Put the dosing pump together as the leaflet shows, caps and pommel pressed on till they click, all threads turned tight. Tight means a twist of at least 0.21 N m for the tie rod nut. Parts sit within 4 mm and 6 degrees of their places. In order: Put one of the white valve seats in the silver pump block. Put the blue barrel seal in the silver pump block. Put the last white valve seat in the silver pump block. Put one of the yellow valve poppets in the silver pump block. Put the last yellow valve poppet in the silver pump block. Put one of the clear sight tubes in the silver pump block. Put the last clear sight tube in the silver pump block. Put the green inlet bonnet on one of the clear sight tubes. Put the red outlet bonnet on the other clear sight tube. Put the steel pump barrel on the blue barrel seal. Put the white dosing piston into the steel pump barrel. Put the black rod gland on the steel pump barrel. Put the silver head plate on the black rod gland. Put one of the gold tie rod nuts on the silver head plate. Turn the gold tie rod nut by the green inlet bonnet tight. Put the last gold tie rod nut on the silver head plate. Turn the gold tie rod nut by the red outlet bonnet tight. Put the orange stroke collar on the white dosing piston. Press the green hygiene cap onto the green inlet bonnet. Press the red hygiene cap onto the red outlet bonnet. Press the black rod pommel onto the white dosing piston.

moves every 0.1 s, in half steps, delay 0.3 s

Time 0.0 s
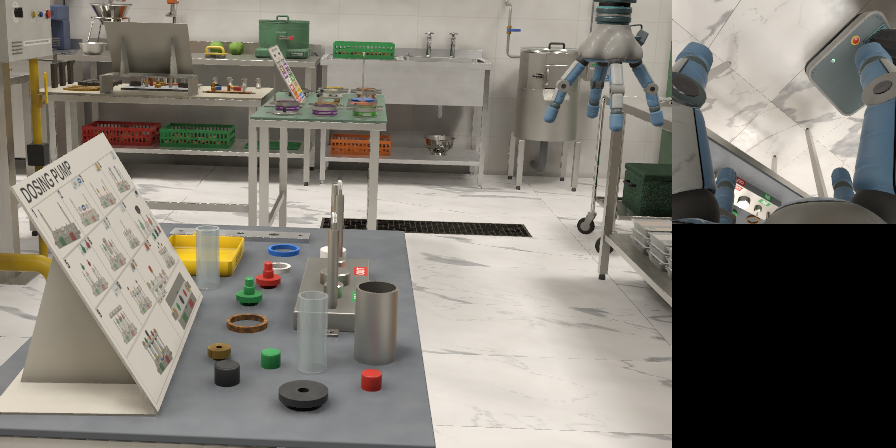C513 R623542645500600500492500400161t500407658i593500658m500593658r407500658e657486583

hold
R500494500
R500480500e500482500
R500464500e500464500
R500450500e500454500
R500448500e497456500
R499452499e497458500
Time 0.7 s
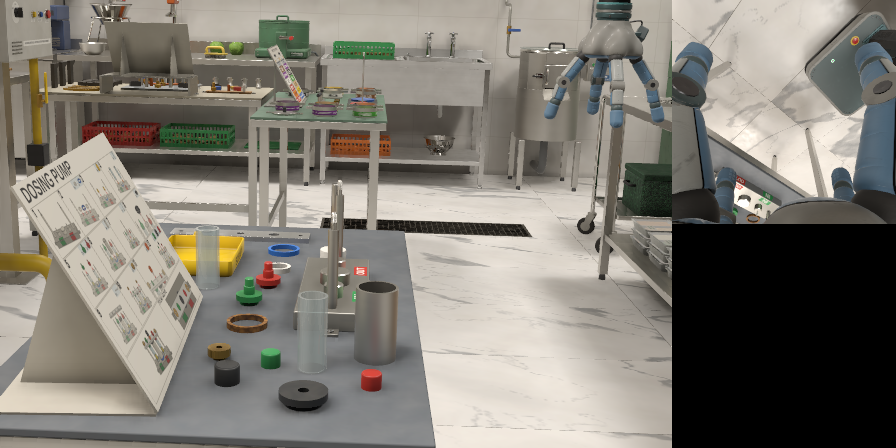C513 R623539645500600500492500400161t500407658i593500658m500593658r407500658e657485583

R499464499e500460503
R500480500e501470504
hold
hold
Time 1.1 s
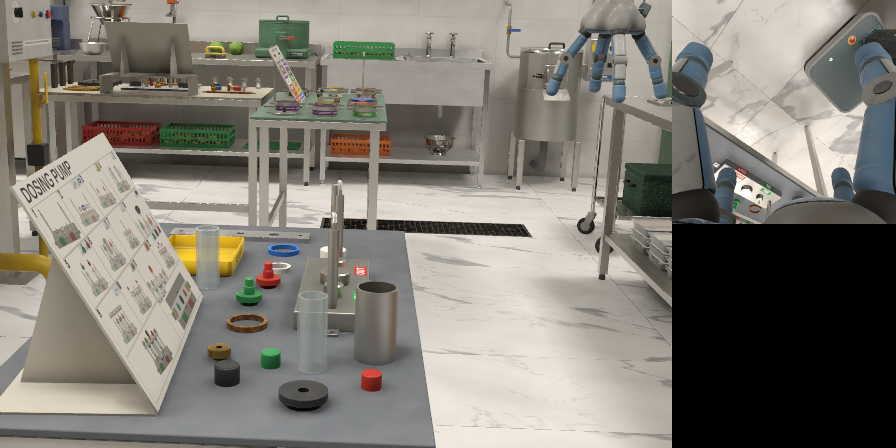C513 R623528645500600500492500400161t500407658i593500658m500593658r407500658e657473582

hold
hold
hold
R494500497
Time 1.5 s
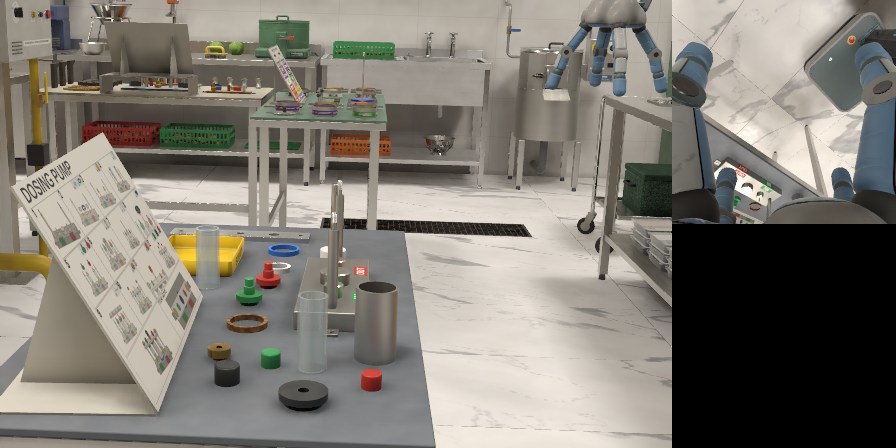C513 R623527645500600500492500400161t500407658i593500658m500593658r407500658e657471583

R482502489500504500500
R464504476500508500500
R445504461500510500500e493500493
R427506445500514500500e493500493
R415508429500520500500e489498488
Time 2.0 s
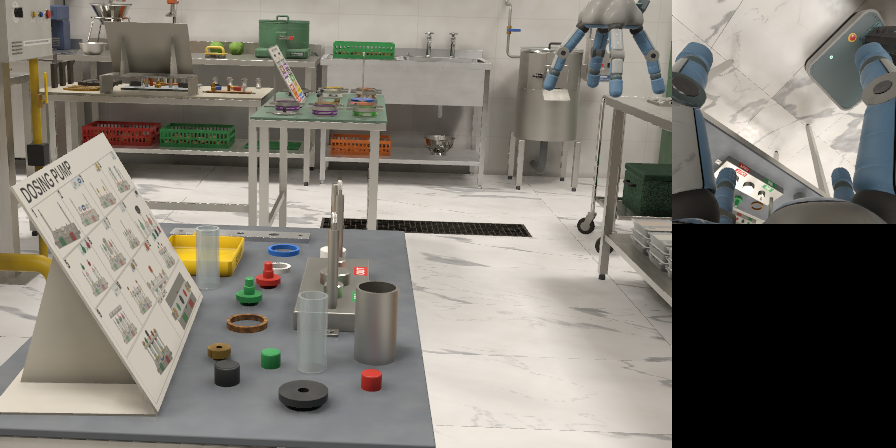C513 R619528643500600500489500401161t500407658i593500658m500593658r407500658e656471582

R405512408499522501500e488498484
R405514389499524501500e489498485
R412516377499526501500e492500486
R422522364499528499500e493500487
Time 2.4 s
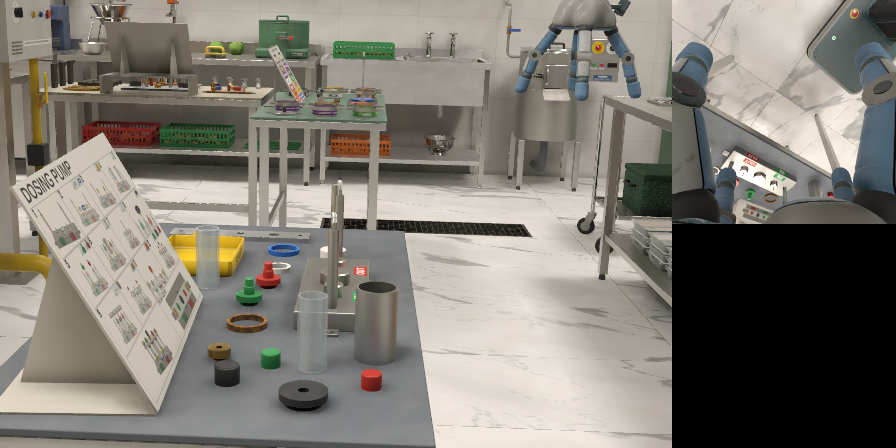C513 R601529628500600500476500403161t500407658i593500658m500593658r407500658e654471579

R436522355499530499500e495500491
R451520351500530500500e497502497
R470518353499530501500e499502499
R485518358497530500500e497502503
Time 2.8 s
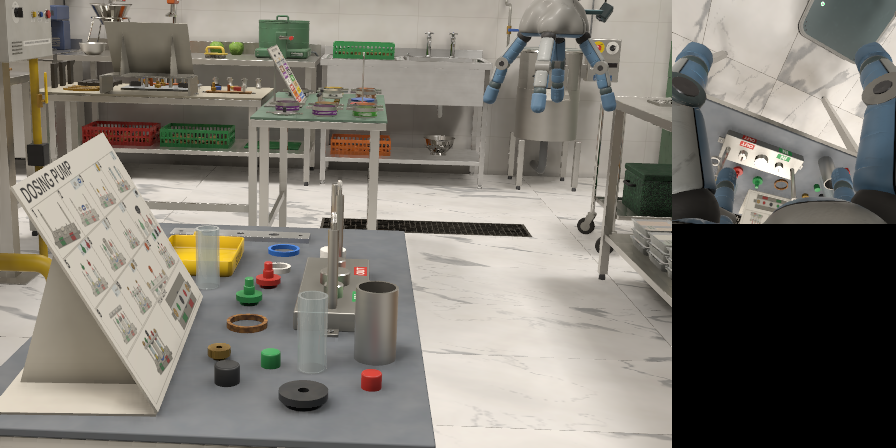C513 R585532599500600500456500410161t500407658i593500658m500593658r407500658e653471577

R499516370497528500500e496500507
R511516386499524501500
R517516402499522501500
R520514419499518499500
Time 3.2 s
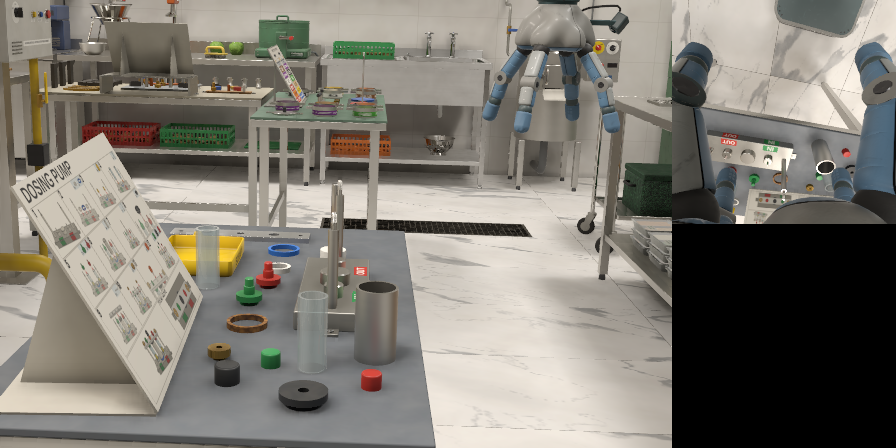C513 R581535569500600500437500423161t500407658i593500658m500593658r407500658e652471577

R521510437499516499500
R519506453497512500500
R512504469497508500500
R506502486
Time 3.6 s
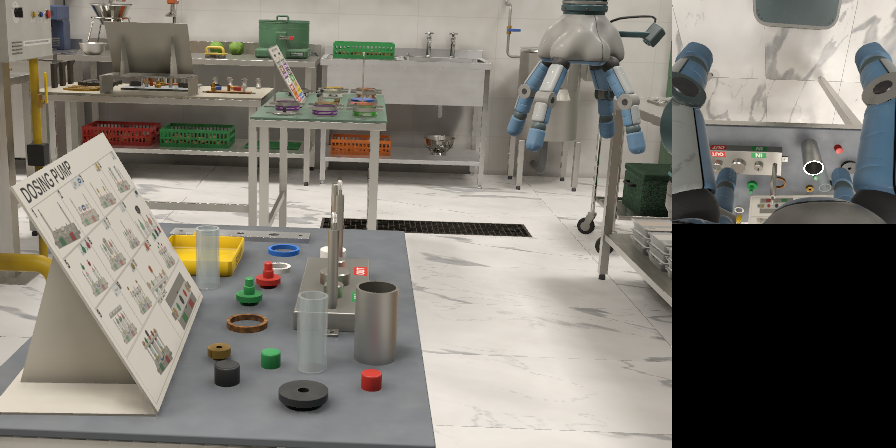C513 R585538551500600501426501433161t500407658i593500658m500593658r407500658e651472580

hold
hold
hold
hold
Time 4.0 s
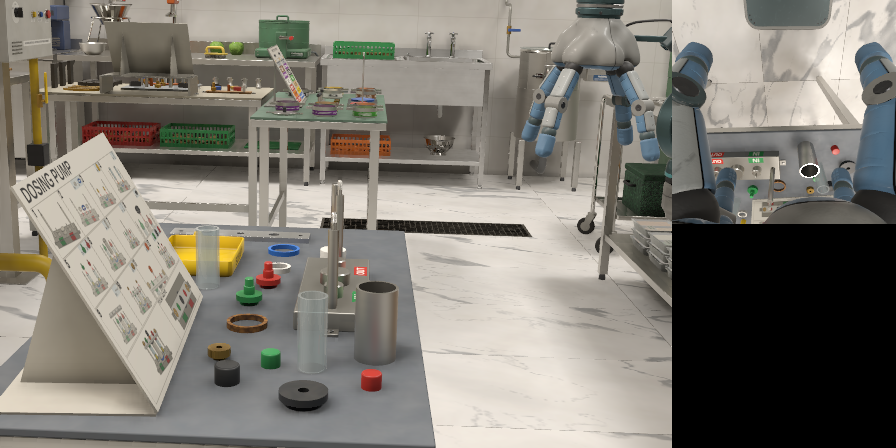C513 R587539547500600500423500436161t500407658i593500658m500593658r407500658e651472580

B501500498
B505500491
B511500480
B517500468
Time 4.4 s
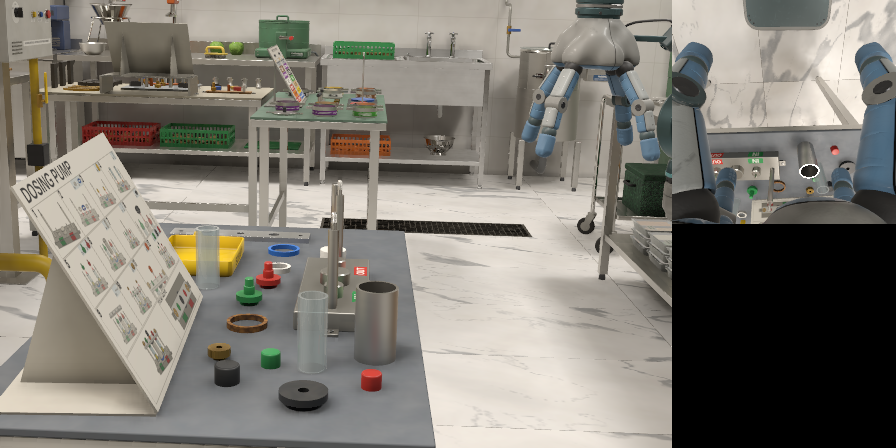C513 R587539547500600500423500436161t500407658i593500658m500593658r407500658e651472580

B523499458
B528499448
B532498442
R500500503 B535498435
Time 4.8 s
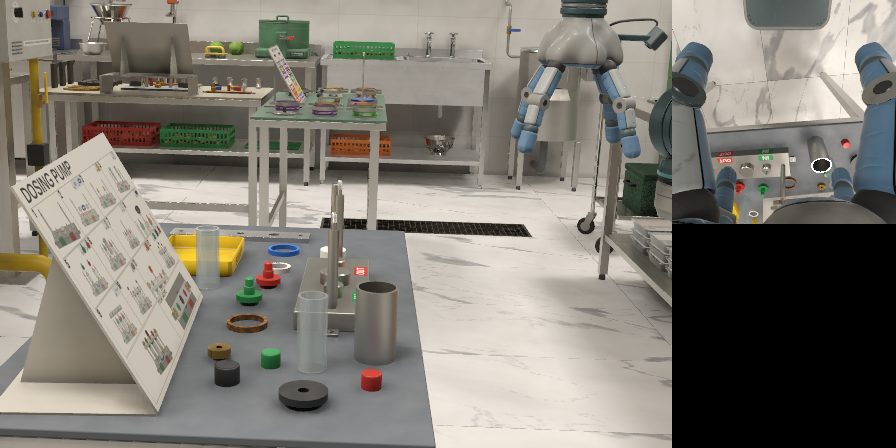C513 R582539554500600500419500441161t500407658i593500658m500593658r407500658e649472582

B538497430
B541497427
B543497425
B543497425
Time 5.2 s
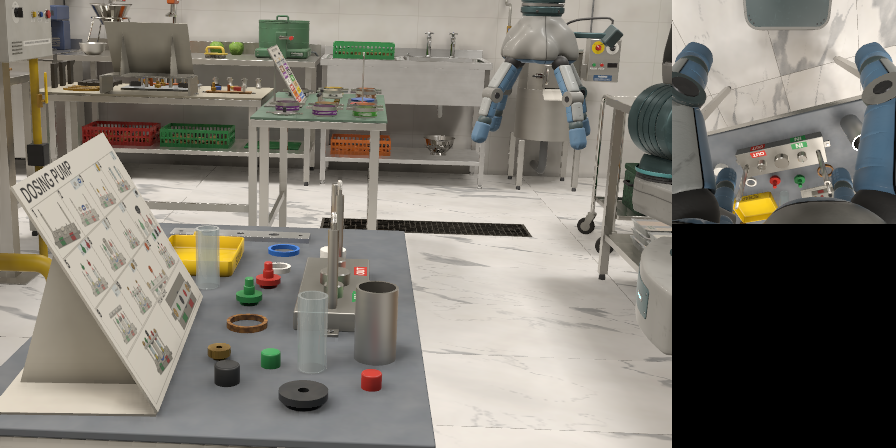C513 R572539576500600500408500460161t500407658i593500658m500593658r407500658e643472589

B542497425
B540497428
B538497432
B535498438
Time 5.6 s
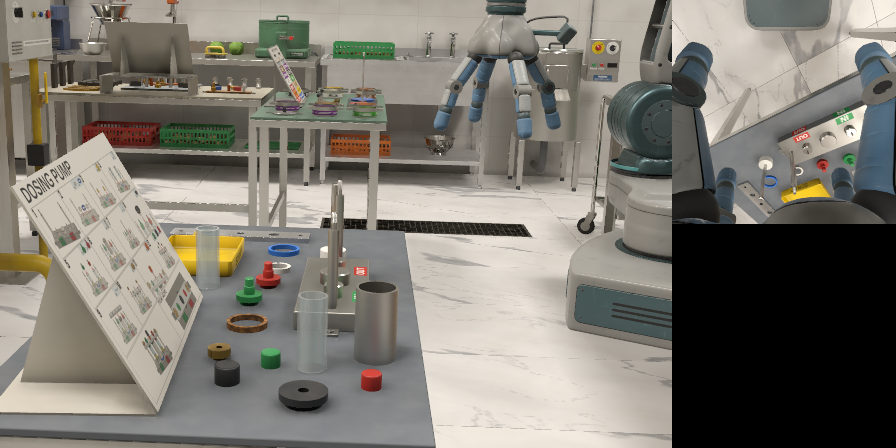C513 R565539602500600500401500483161t500407658i593500658m500593658r407500658e638472598

B531498446
B526498453
B521499462
R500500497 B516499474
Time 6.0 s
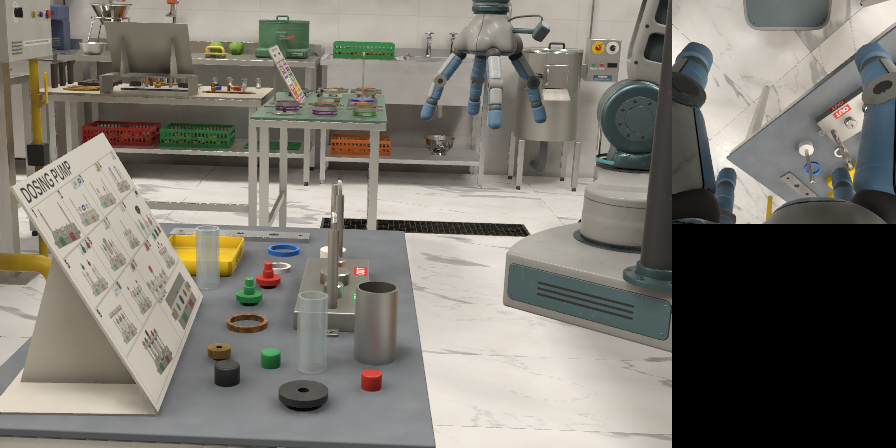C513 R565539625500600500400500503161t500407658i593500658m500593658r407500658e635472606

B510499483
R499500499 B504499494
B507499508
B518500524
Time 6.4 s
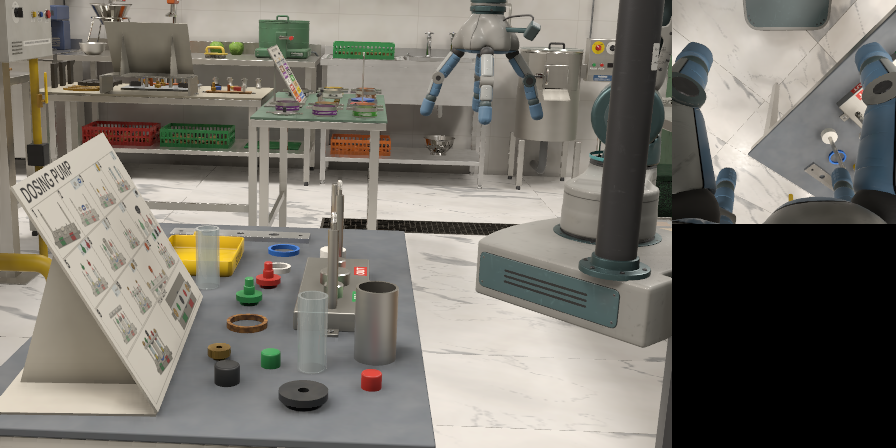C513 R566539635500600500401500512161t500407658i593500658m500593658r407500658e634472610

B530501542
R494502503 B540502557
B546502565
B547503568
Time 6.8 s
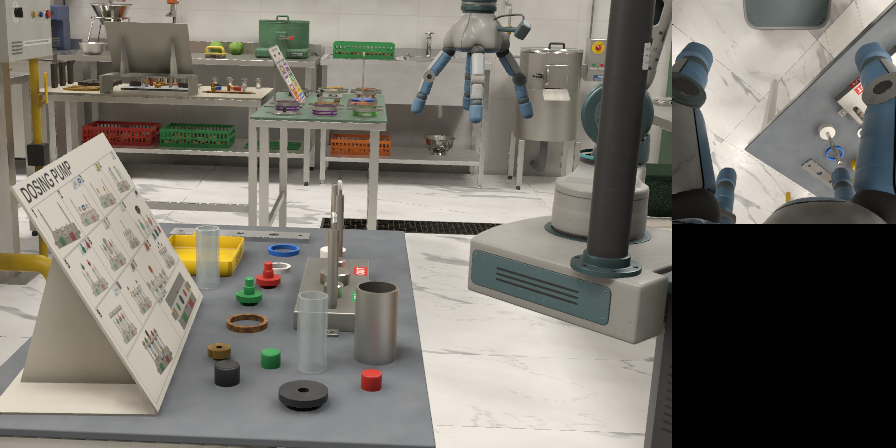C513 R557539638499600500400499506161t500407658i593500658m500593658r407500658e627472617

B545503566
B540502556
B531502542
B519501528
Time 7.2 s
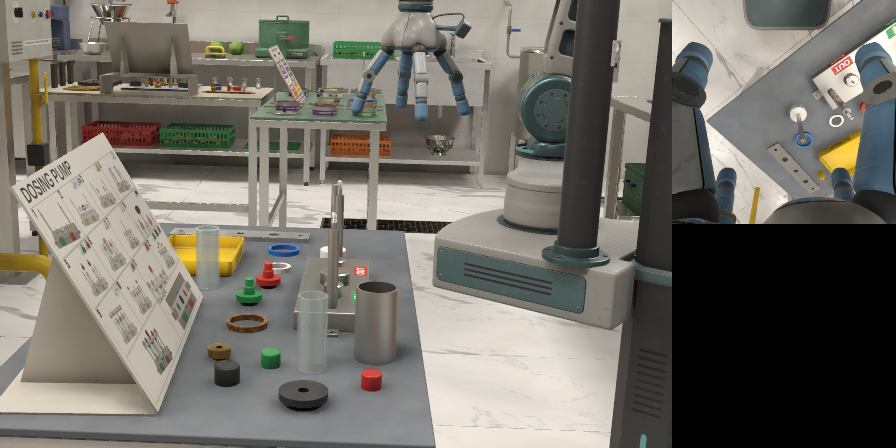C513 R530539640500600500401500486161t500407658i593500658m500593658r407500658e602472634

hold
R504498499
hold
hold
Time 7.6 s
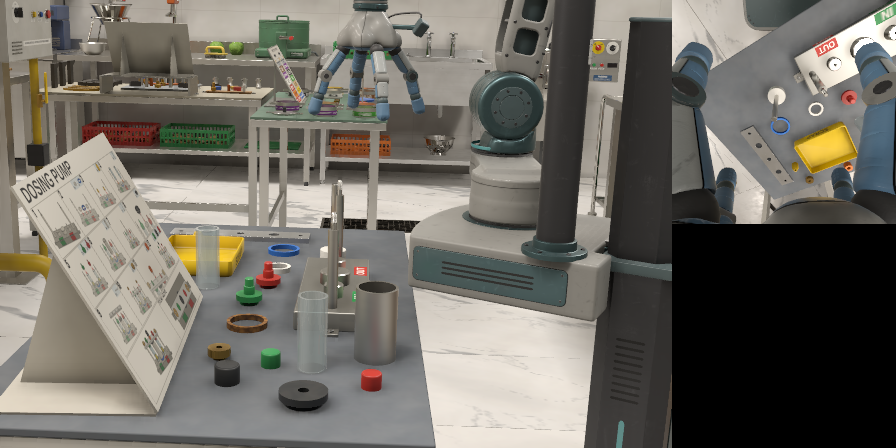C513 R517539639500600500403500477161t500407658i593500658m500593658r407500658e590472639

hold
hold
hold
hold
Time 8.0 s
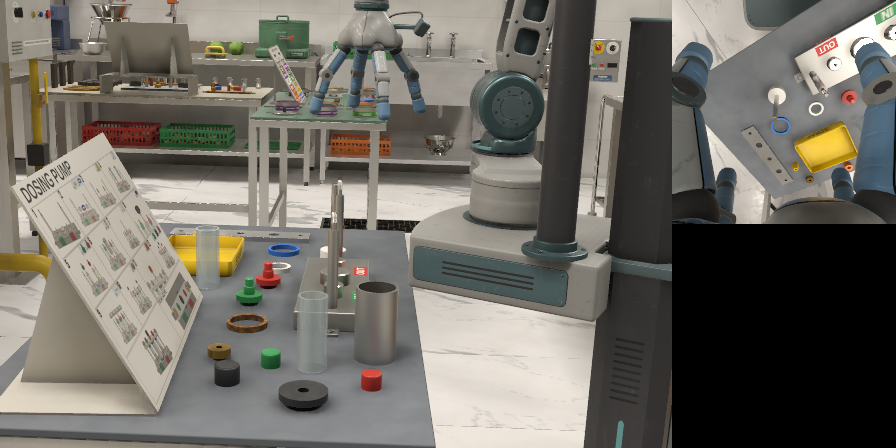C513 R518539639500600500403500477161t500407658i593500658m500593658r407500658e590472639

R500488500t500508500i492500500m500492500r508500500
R497478500t500512500i488500500m500488500r512500500
R487488498t500511500i489500500m500489500r511500500
R477508496t500511499i490500499m500490499r510500499
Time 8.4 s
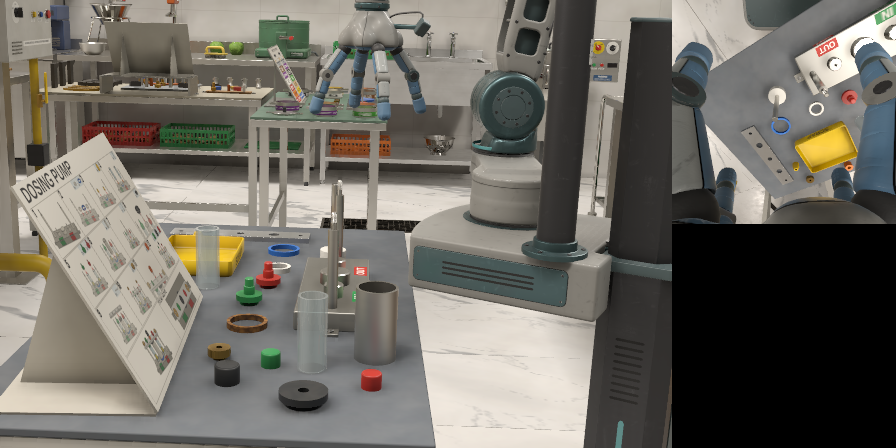C513 R518538639500600500403500478161t500408658i592500658m500592658r408500658e591472639

R473526498t500511500i489500500m500489500r511500500
R473534498t500511500i489500500m500489500r511500500
R475538496t500512500i488500500m500488500r512500500
R475538496t500512500i489500500m500489500r511500500
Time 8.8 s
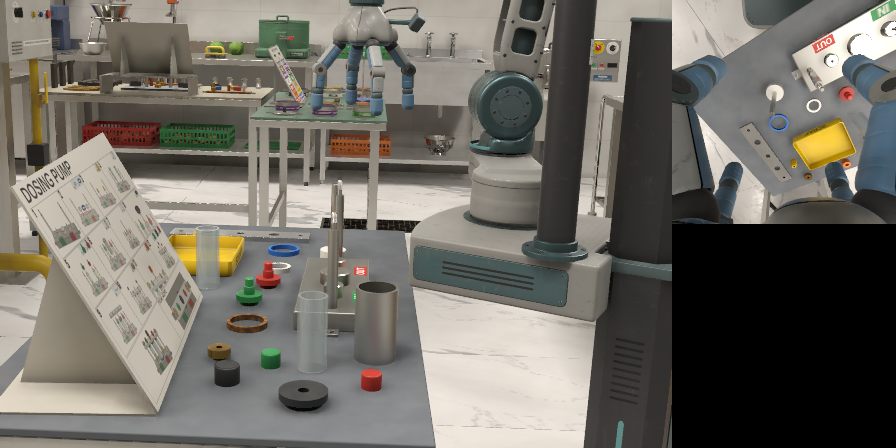C513 R515538638500600500403500477138t500422658i579500658m500579658r421500658e588472639

R475538496t500511500i489500500m500489500r511500500
R476538498t500512500i489500500m500489500r511500500
R476538498t500512500i489500500m500489500r511500500
R475538496t500512500i489500500m500489500r511500500
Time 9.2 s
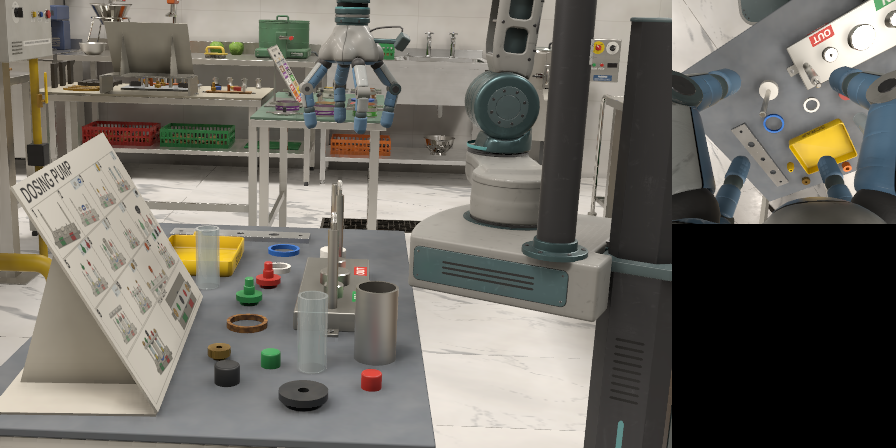C513 R509547638500600500403500477107t500439658i564500658m500564658r436500658e580471639

R475538496500502500500t500512500i488500500m500488500r512500500
R476538498t500512500i488500500m500488500r512500500
R476538498t500511500i487500500m500487500r513500500
R475538496t500506500i488500500m500488500r512500500
